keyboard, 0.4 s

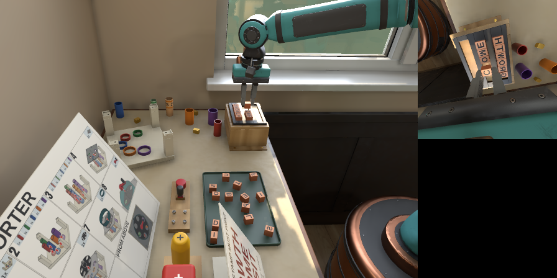R 141 446 883, 0 100 0, -100 0 -5, 19. Camera 572, 2 56 83, 100 -3 0

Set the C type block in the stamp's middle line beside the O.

> a1 f15 x19
